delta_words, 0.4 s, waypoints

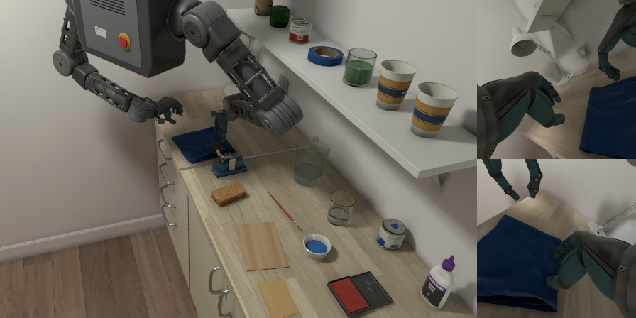R -19 909 1460, -2 100 0, -29 0 96, 43, tips 15 18 124, 21 76 126, 4 76 125, -13 76 122. L -203 867 1514, 27 85 44, -43 52 -74, 26, tips 15 -26 124, 21 -67 125, 4 -68 125, -13 -68 122. Base. Camera 958, 3 57 82, 100 -6 0

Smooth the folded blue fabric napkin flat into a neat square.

R left 1 up 3 near 1 open 2t500498500i500502500m500502500r500502500 L left 2 up 4 away 1 tipaway 0 open 3t500503500i500497500m500498500r500497500
